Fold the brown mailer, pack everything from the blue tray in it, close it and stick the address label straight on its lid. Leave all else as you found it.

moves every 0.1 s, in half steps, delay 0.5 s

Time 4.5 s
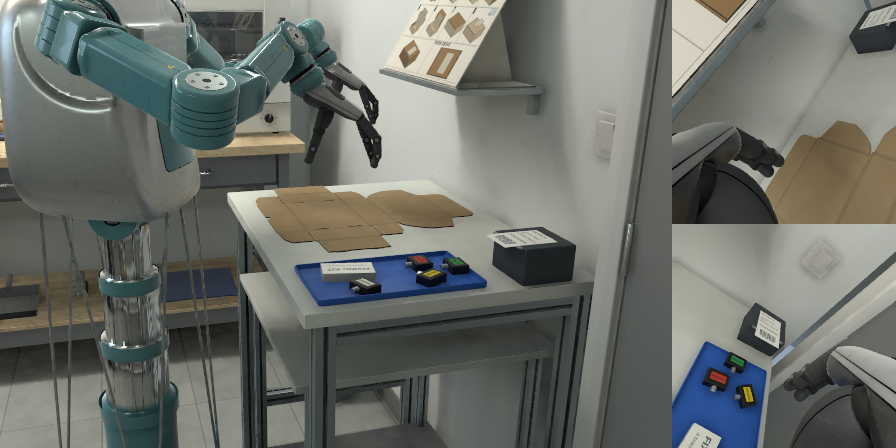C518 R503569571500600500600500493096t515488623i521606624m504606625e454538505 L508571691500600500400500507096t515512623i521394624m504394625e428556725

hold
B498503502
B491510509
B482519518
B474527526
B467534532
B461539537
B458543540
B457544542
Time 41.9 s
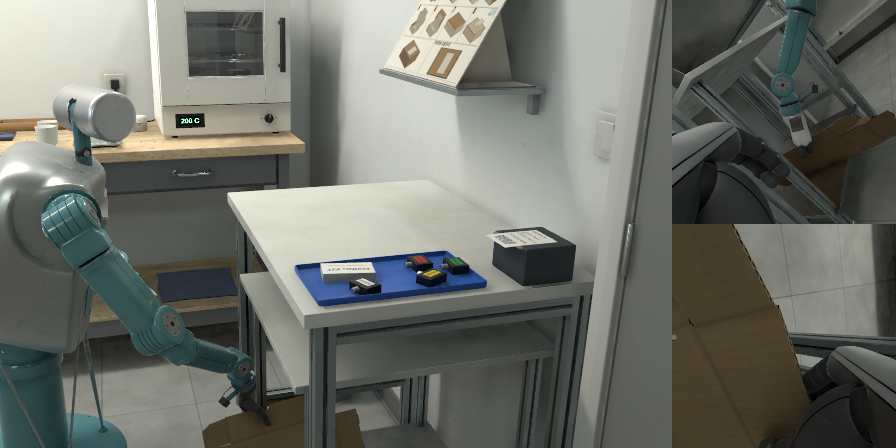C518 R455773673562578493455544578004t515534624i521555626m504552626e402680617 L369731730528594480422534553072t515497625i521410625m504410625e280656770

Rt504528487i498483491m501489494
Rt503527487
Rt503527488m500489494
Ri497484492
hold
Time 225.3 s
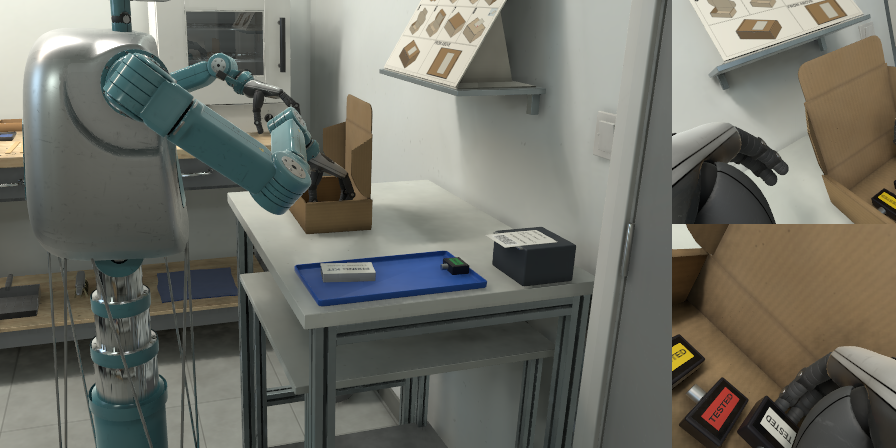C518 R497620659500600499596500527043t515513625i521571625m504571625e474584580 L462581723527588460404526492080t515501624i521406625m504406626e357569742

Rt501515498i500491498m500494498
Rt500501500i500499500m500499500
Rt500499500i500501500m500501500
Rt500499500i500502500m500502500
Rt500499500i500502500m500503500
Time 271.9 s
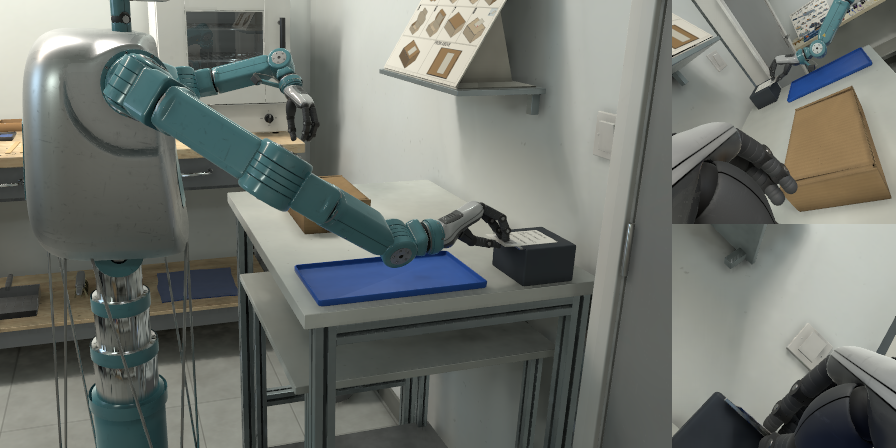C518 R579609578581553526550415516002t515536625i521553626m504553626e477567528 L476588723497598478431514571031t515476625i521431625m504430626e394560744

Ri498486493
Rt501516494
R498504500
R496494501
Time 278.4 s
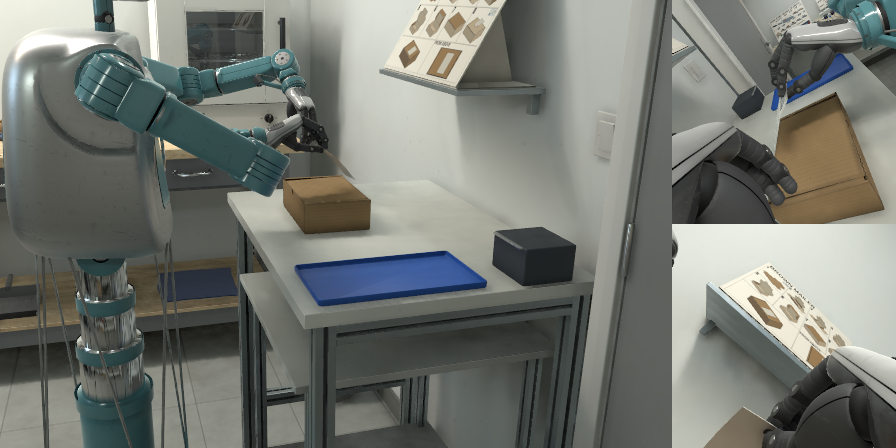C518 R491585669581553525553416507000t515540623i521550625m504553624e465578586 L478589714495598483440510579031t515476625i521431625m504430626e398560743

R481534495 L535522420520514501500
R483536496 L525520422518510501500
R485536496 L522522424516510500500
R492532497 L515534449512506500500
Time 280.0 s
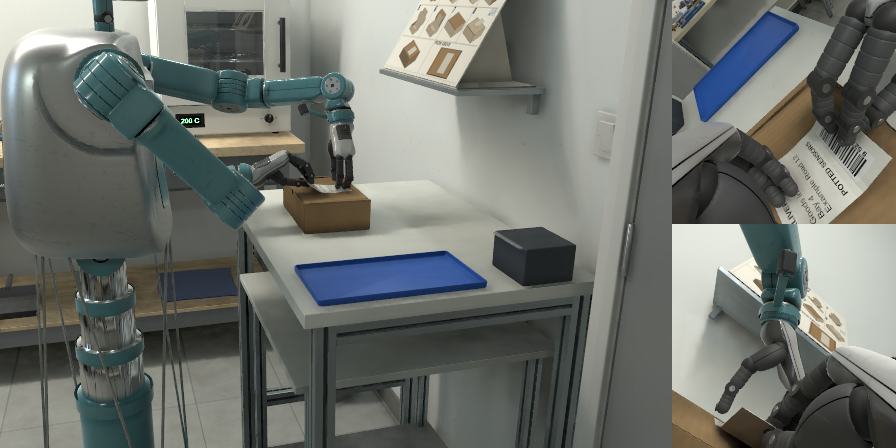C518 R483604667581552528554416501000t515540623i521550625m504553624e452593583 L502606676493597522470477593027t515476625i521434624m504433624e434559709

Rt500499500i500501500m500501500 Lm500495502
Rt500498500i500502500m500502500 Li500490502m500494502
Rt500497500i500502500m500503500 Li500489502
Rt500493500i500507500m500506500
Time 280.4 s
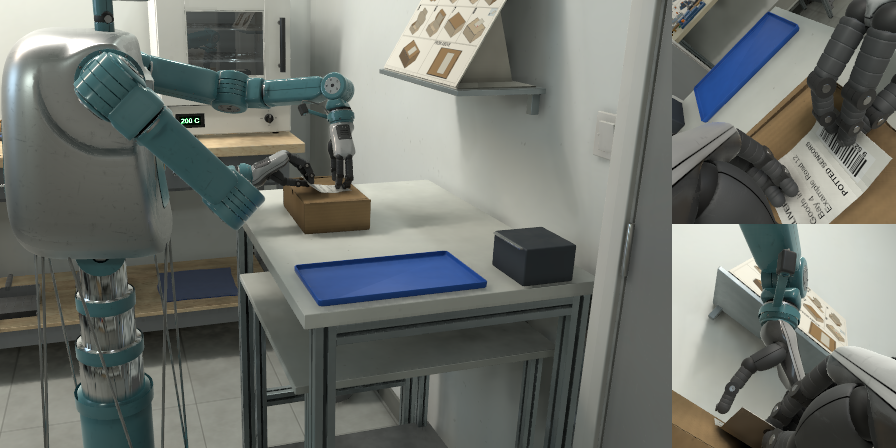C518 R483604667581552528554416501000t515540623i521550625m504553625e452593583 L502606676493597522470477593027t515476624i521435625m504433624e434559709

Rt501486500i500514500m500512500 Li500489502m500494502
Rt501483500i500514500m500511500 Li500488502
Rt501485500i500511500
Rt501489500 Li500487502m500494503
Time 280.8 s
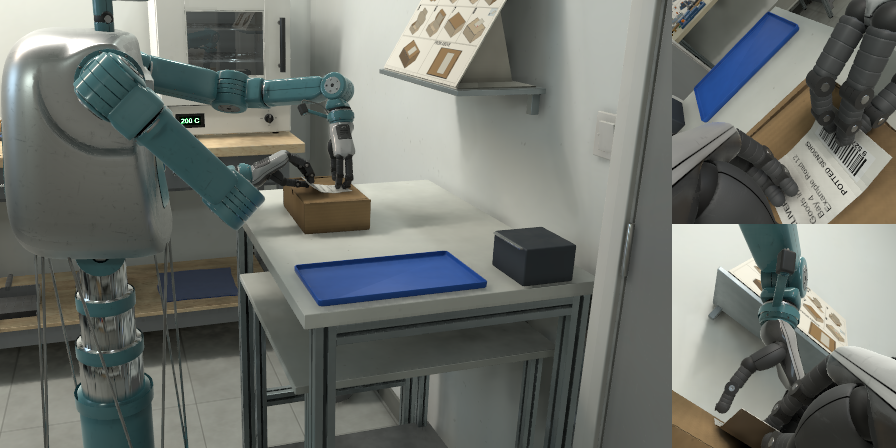C518 R483604667581552528554416501000t515538624i521552625m504555625e452593583 L502606676493597522470477593028t515476624i521434625m504432625e434559709

Li500487502
Rt502491501 Li500486502m500494503
L499520504502500502500
R496506501t502492501 Li500486502
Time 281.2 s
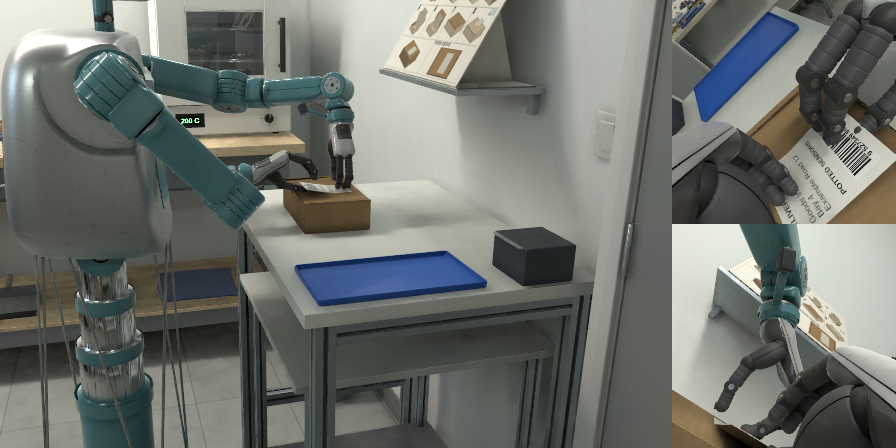C518 R484604667581552527554416501025t514525623i521565625m504566625e453593583 L502606676493597522470477593029t515476624i521433625m504431625e434559709

R488504500t502493501 Li500486502
R479500497e488512498
R473496494e483516494 Li500485502
R480492487498498500500t500496501m500501501e486518484 Lm499494502
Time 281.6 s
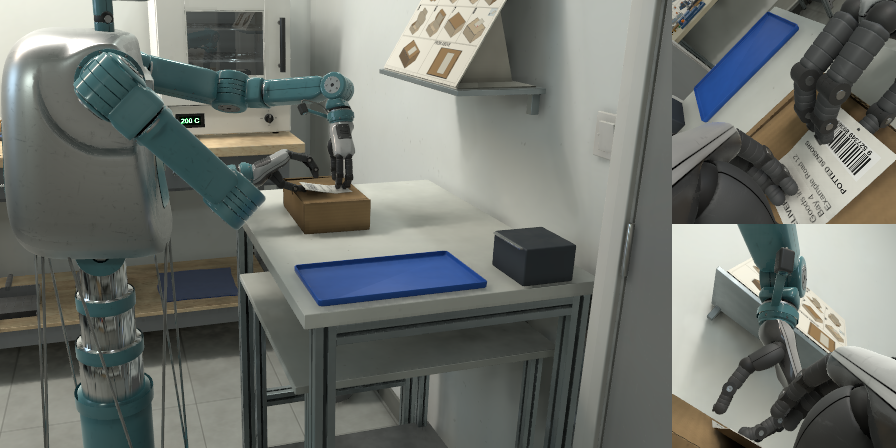C518 R484604667581552528554416501030t515523623i521568625m504568625e453593583 L502606677494597522470477593029t515476624i521433625m504431625e434559709

R498488454490488501500t499499501e505516433
R515484419482476501500t498501500e532500382 L498518502
R527478401482470501500t498505500e551472358 L496504501i501486501
R531476403482470504500t499508499e551448356 L490490497
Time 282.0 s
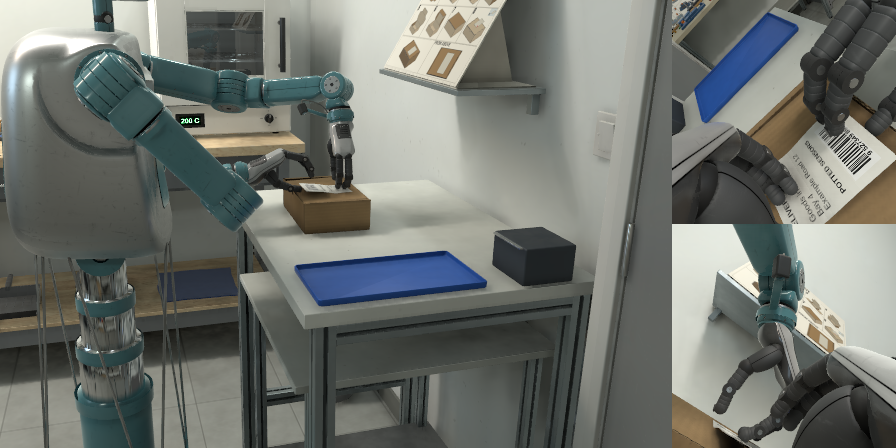C518 R481603666581552528554416501034t517519624i521568625m504568625e452594583 L502606677494597522470477593030t515476624i521432625m504430625e434559709

R535472406486470512500e542430355 L464488491m500497501e480500533
R540468410491472519500e530412354 L441492484i500501500m501503499
R542466411493472525500e514396355 L452508487i500510499m501505498
R546466411494472527500e492384358 L479520495i500512499
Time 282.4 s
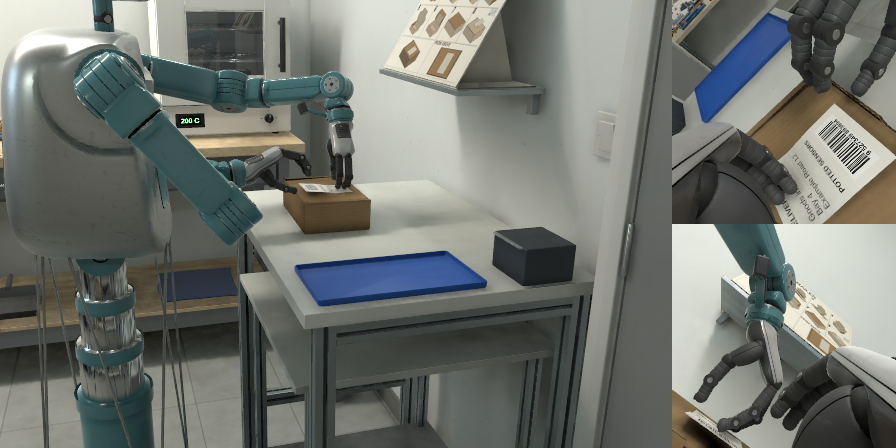C518 R480600654577556532554417515036t516517625i521568625m504569626e453596569 L502606677494597522470477593031t515476624i521430626m504429626e434559710

R548468410494472527500e471382367 L496524499
R546470413494474527500e456388387 L498522502i500504500m500501500
R536474428495478523500 Li500502500
R527480450496484515500 L497516508
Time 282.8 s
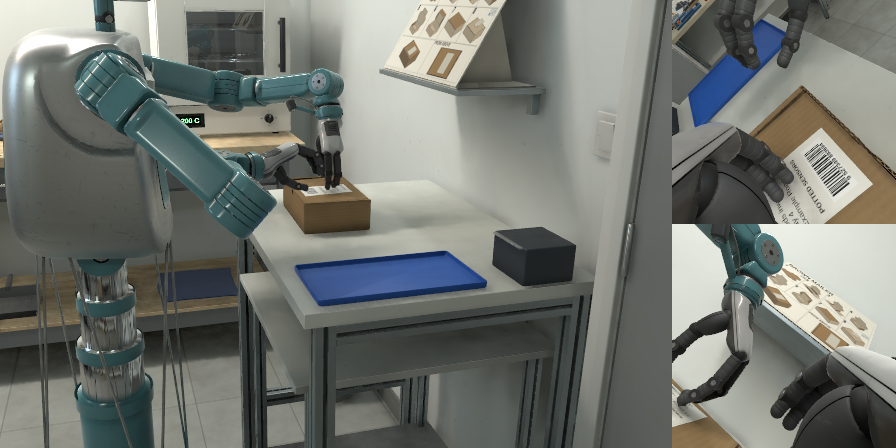C518 R488593632559568544558427536029t515525624i521568625m504569626e462576530 L493604675493597523470476592036t515476624i521422627m504428626e429560717

R515490476499492508500 L493500507
L484486504
L465482495
L445488483i500499500
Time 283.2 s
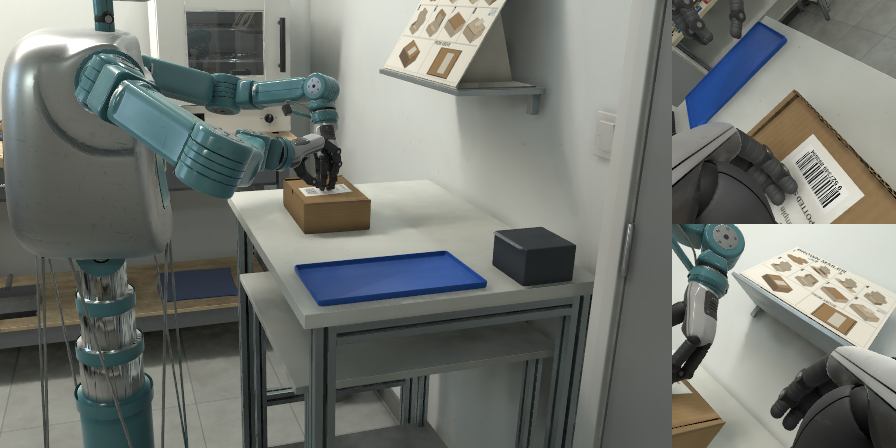C518 R495588616539578549562439549029t515525624i521568625m504569626e457557510 L492606673494597522470477593030t515476624i521431625m504431625e428561717

L456508486
L481520495
L498524500
L500520500
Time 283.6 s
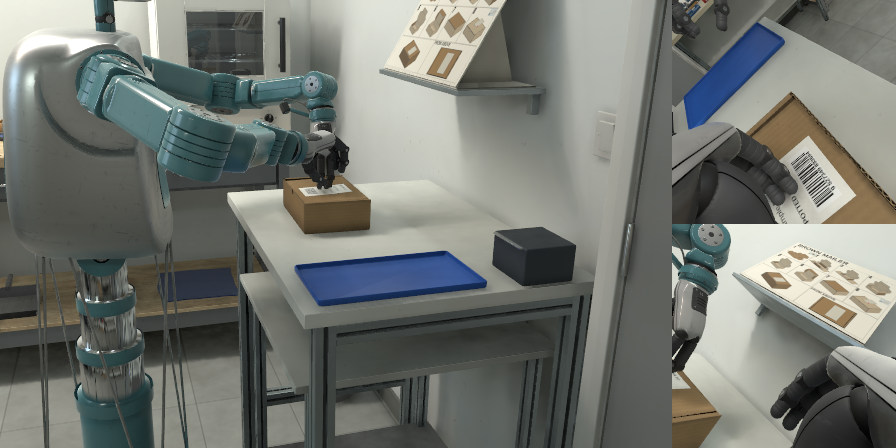C518 R498586611531580550562442553029t515525624i521568625m504569626e451550504 L490605674493597523470476592030t515476624i521431626m504431626e428561718

hold
L499510504
L499488504i500497501
L499464506m500498501
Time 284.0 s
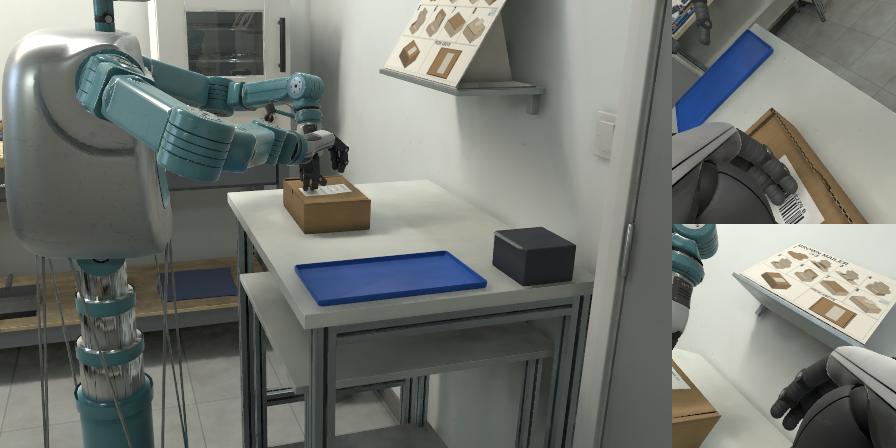C518 R498586611532580550562442553029t515525624i521568625m504569626e451550504 L483606672493597523470476592030t515476624i521431625m504431626e423563722

L497450519498496498500m500499500
L491452536494488497500
L481464565487480496500i500501500
L476472588483472494500
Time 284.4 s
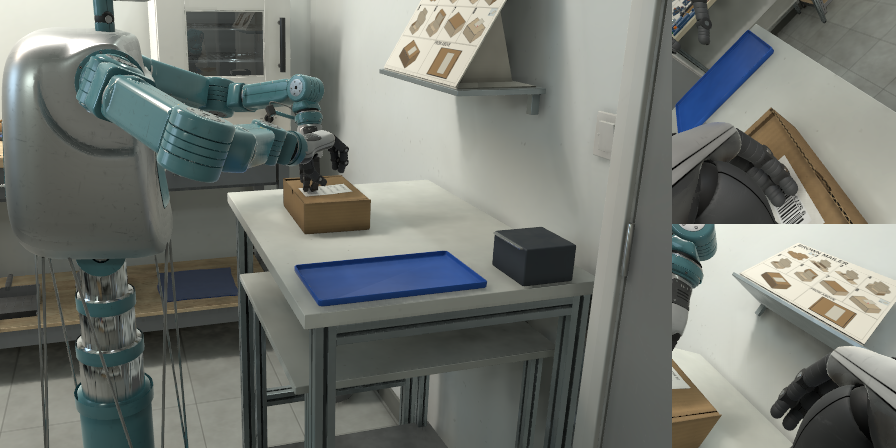C518 R497586611532580550562442553029t515525624i521568625m504569626e451550504 L483607671493597522470477593029t515476624i521432625m504432625e423564722

L472476601479470493500
L472476601479470493500e410494561
L472478601481468493500e408488553
L471478599481468493500
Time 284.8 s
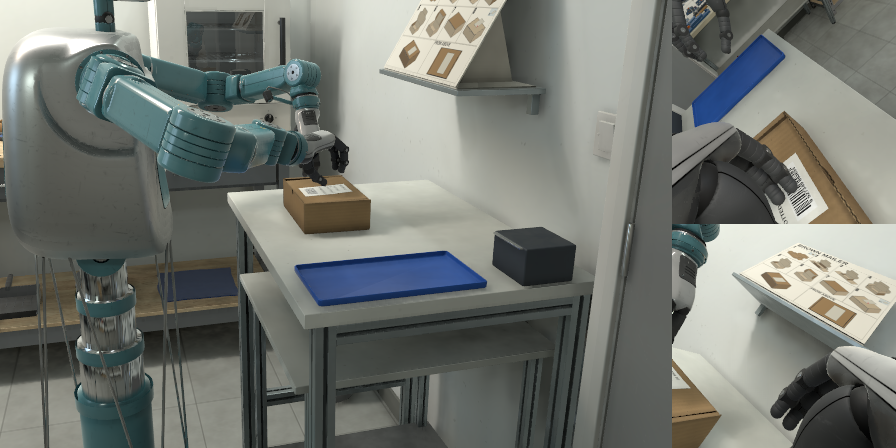C518 R498586611532580550562442553029t515525624i521568625m504569626e451550504 L481596679493598517462482591031t515476624i521430626m504430625e418561729

L471478599479468493500
L473478597481470493500
L477482580485476494500
L484488557489482495500
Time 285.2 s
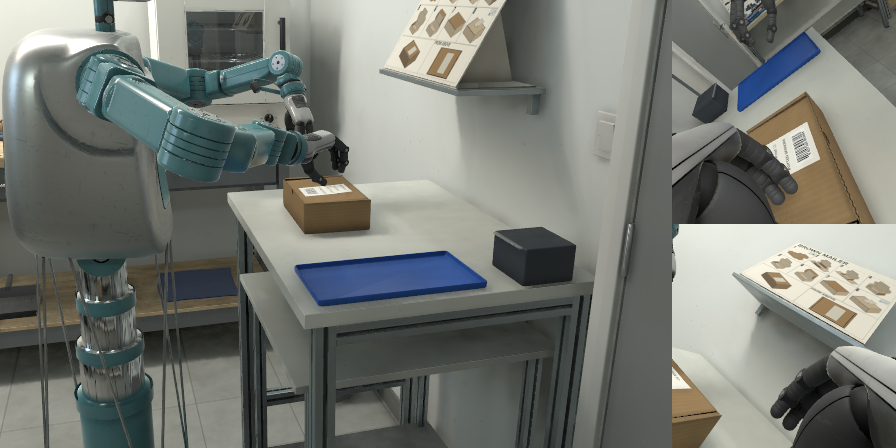C518 R497586611532580550562442553029t515525624i521568625m504569626e451550504 L476592698496600503444496583030t515476624i521431626m504430625e404561740

L492494529
hold
L500502500500500500500
hold
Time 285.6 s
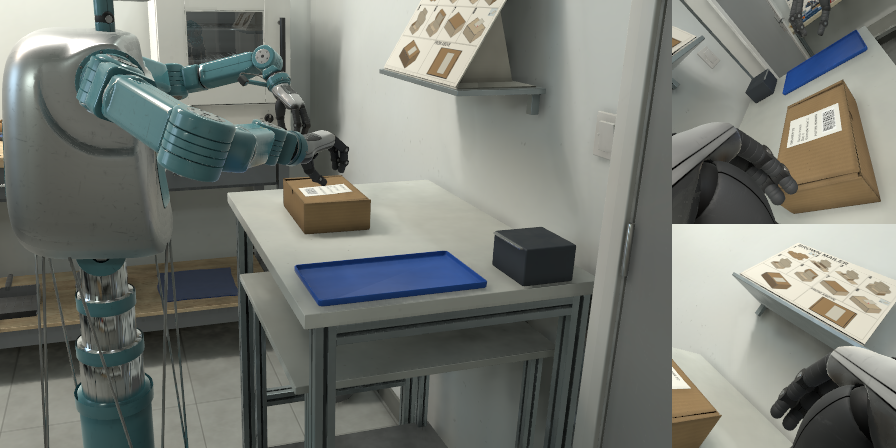C518 R497586611532580550562442553029t515525624i521568625m504569626e451550504 L470587718503599488427510568030t515476624i521431626m504430625e386558748

L500500500
hold
hold
hold
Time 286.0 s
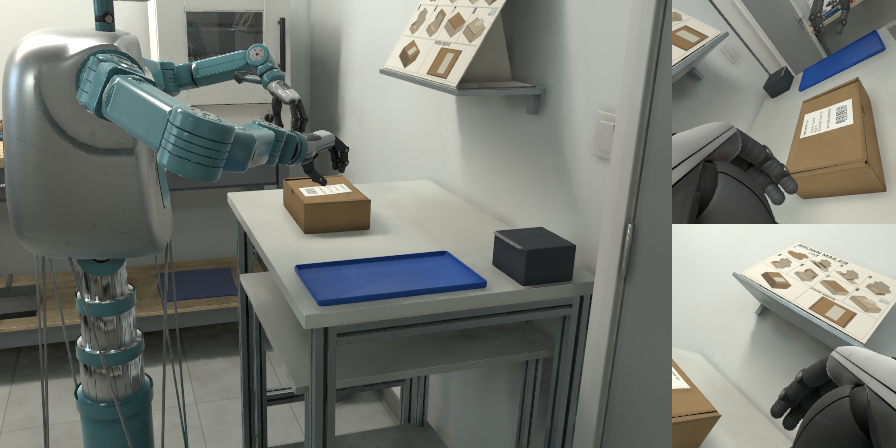C518 R498586611532580550562442553029t515525624i521568625m504569626e451550504 L469586723505599485423514563030t515476624i521431626m504430625e380557749

L502500498
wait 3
L514504482502506502500
L531510459506512503500
L549516435511520507500
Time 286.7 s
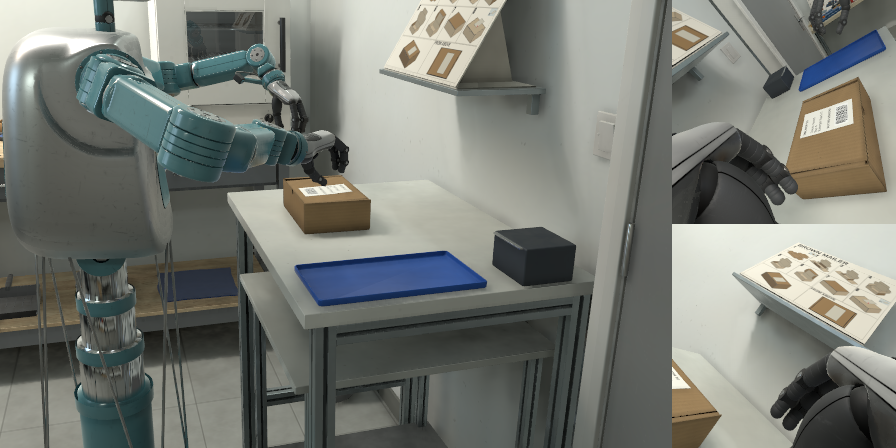C518 R498586611532580550562442553029t515525624i521568625m504569626e451550504 L469586723505599485423514563030t515476624i521431626m504430625e380557749

L561518417515524508500
L566520410515528508500e607504455
L566522408515528508500
L564520408517528506500
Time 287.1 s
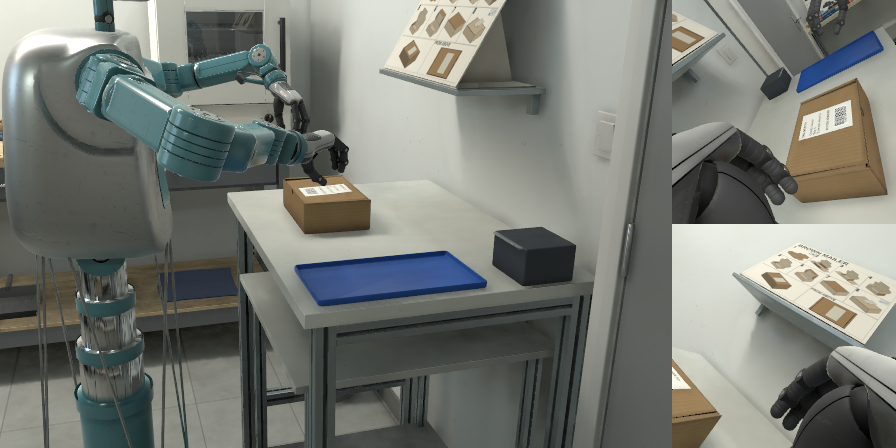C518 R497586611532580550562442553029t515525624i521568625m504569626e451550504 L472587719504599487426512566030t515476624i521431626m504430625e385558748

L564520408517528506500
L561522413517526506500
L557524415519524505500
L551524416521522503500
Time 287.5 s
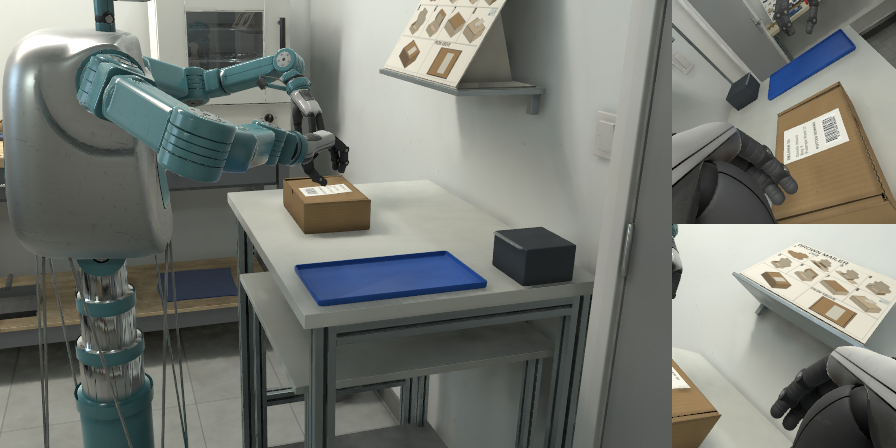C518 R498586611532580550562442553029t515525624i521568625m504569626e451550504 L483591703497600496438501579030t515476624i521431626m504430625e402560741

L544526421521520503500
L529534449514514502500
L513540478
L503536495
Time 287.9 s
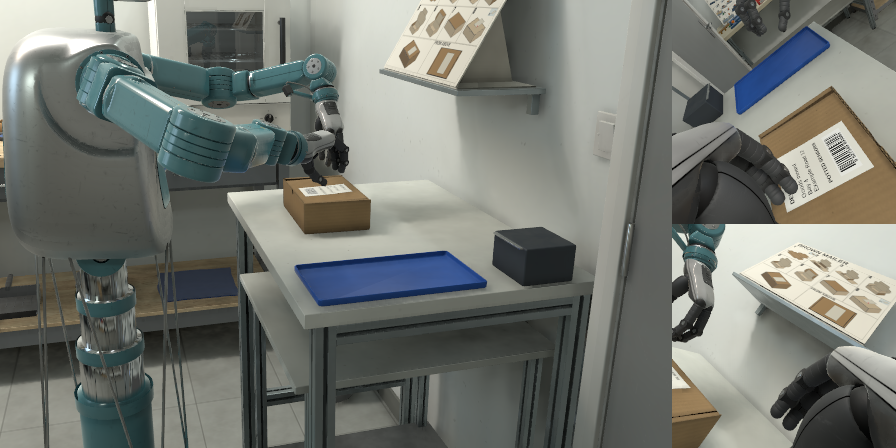C518 R498586611532580550562442553029t515525624i521568625m504569626e451550504 L498596682492599512458486589030t515476624i521431626m504430625e428557720

L500528502500500498500
L500522500
L500520500i500499500
L499520504
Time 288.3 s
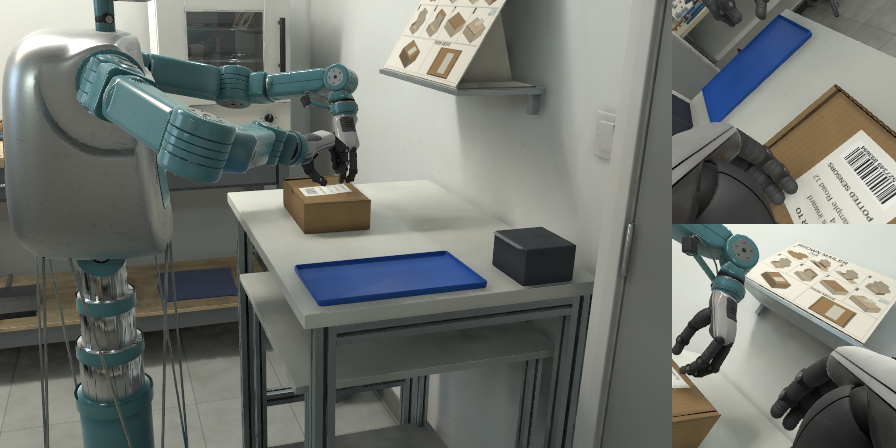C518 R498586611532580550562442553029t515525624i521568625m504569626e451550504 L504602671491597523468475591030t515476624i521431626m504430625e436555706

Li500495501
Li500494502
L499512506i500493502m500496502
L499490506i500492502
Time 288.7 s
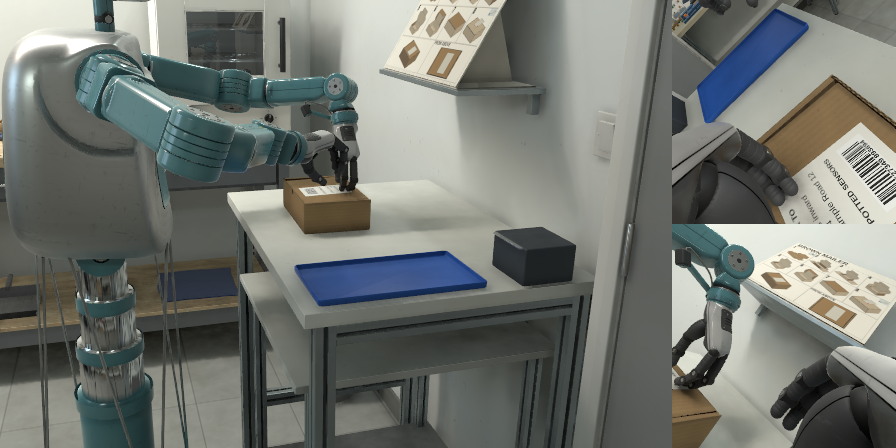C518 R497586611532580550562442553029t515525624i521568625m504569626e451550504 L504606670493597522467477592027t515476624i521435625m504433624e436558704

L495466509i500492502m500496502e500478514
L487450522498494498500
L472452542492488497500i500502499m500501499
L453464569485480496500
L440472591481474493500i500503499
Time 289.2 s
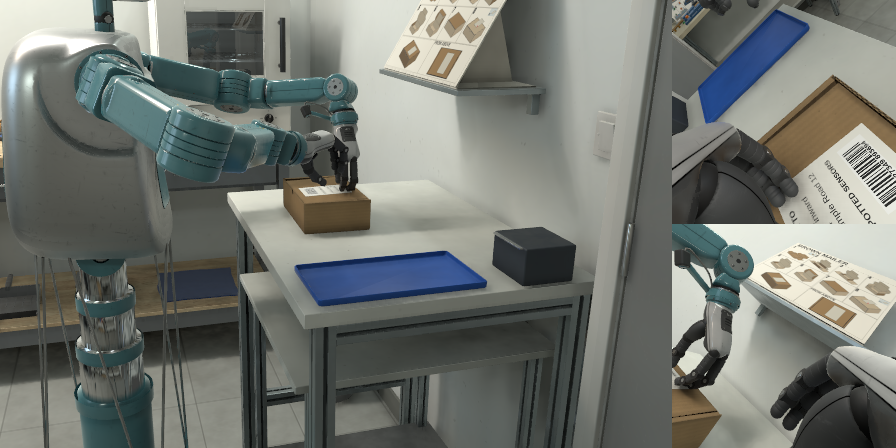C518 R497586611532580550562442553029t515525624i521568625m504569626e451550504 L504606670493597522468477592027t515476624i521435625m504433624e436558705

L433476600481472493500
L433478600481472493500
L433478598479470493500e392504578
L433478598479470493500e388496568
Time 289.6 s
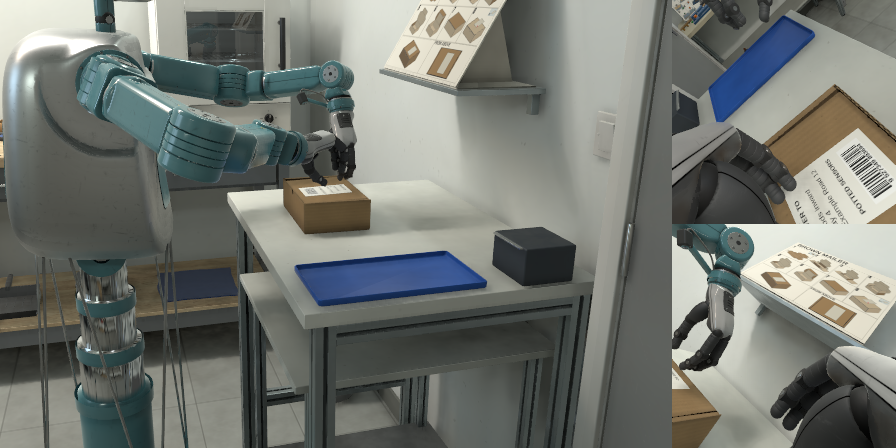C518 R498586611532580550562442553029t515525624i521568625m504569626e451550504 L501598675493598520463479591033t515476624i521427626m504429626e433555712

L433478598479472493500
L435480596481474493500
L448482578485478494500
L463488556490484497500
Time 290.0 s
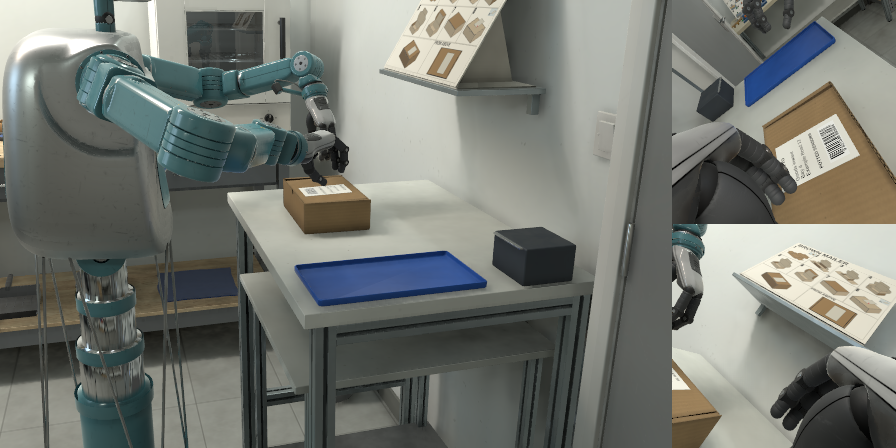C518 R497586611532580550562442553029t515525624i521568625m504569626e451550504 L488592695496600505445494583031t515476624i521430625m504430625e414560734

L480494529494492499500
hold
hold
hold
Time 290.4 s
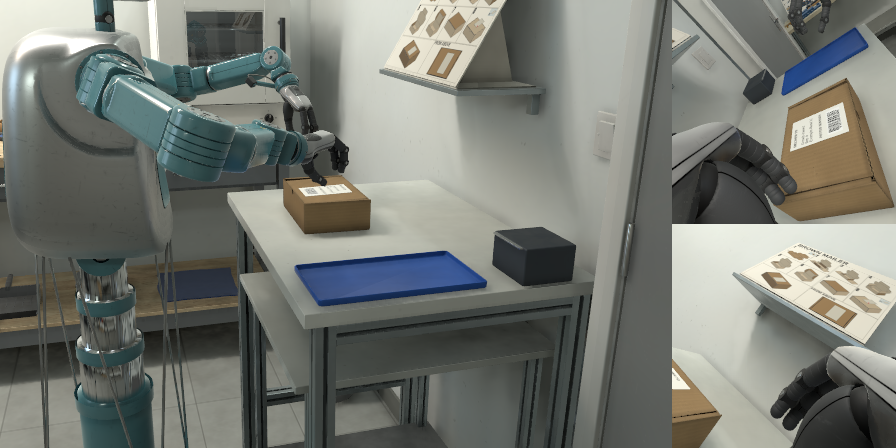C518 R497586611532580550562442553029t515525624i521568625m504569626e451550504 L474588716503599489429509569031t515476624i521430625m504430625e389559747

hold
hold
hold
hold
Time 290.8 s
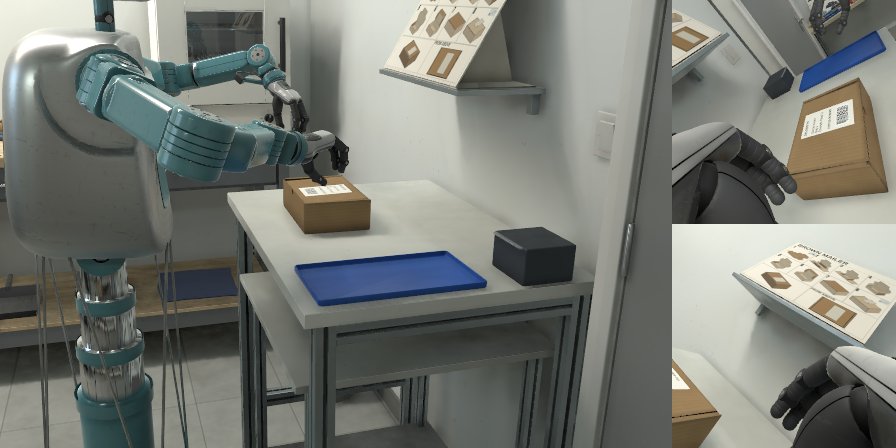C518 R498586611532580550562442553029t515525624i521568625m504569626e451550504 L469586723506599484424514563031t515476624i521430625m504430625e381557749

hold
hold
hold
hold
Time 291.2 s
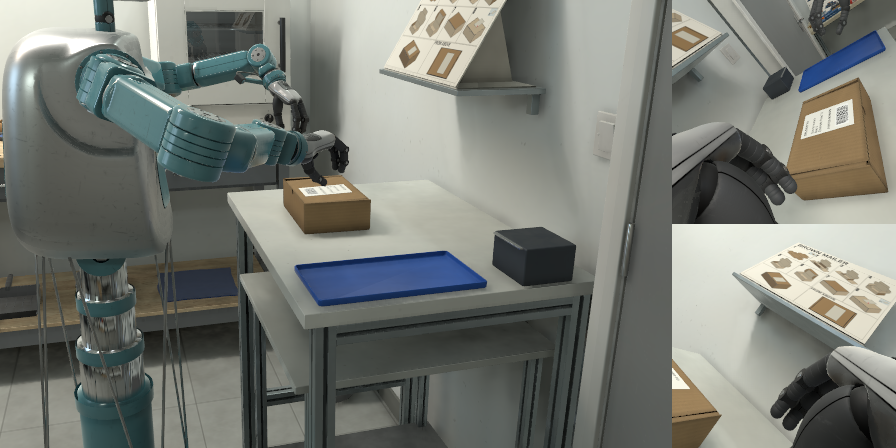C518 R498586611532580550562442553029t515525624i521568625m504569626e451550504 L469586723505599485424514563031t515476624i521430625m504430625e381557749

hold
hold
hold
hold
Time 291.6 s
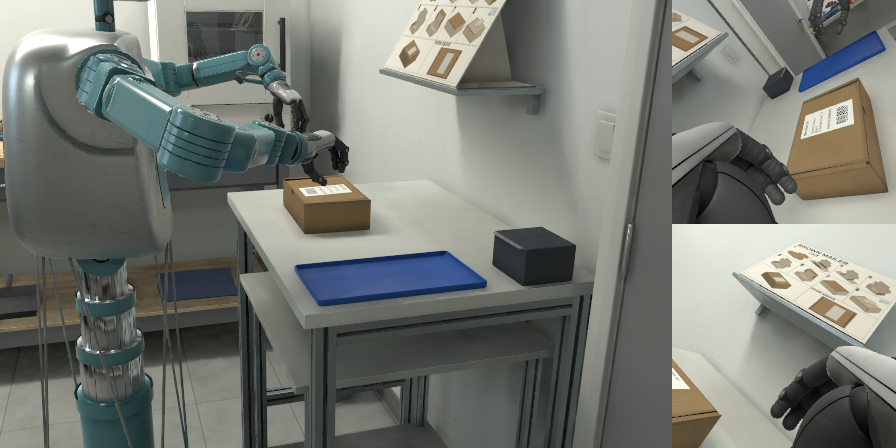C518 R498586611532580550562442553029t515525624i521568625m504569626e451550504 L469586723505599485424514563031t515476624i521430625m504430625e381557749

done
